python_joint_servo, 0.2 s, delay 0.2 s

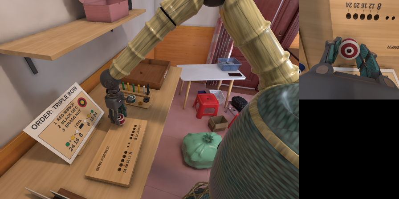R joints 141 -14 37 98 -19 -46 29, 644 197 89, 0 -1 -100, -38 93 -1, 53. Torso joints 552. Base. Camera 125 431 646, 59 -51 -63, -66 -75 -2
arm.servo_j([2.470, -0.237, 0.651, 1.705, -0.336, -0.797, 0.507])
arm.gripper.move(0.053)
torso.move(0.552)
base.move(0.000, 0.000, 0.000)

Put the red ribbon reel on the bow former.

arm.servo_j([2.461, -0.243, 0.645, 1.709, -0.338, -0.781, 0.509])
arm.gripper.move(0.044)
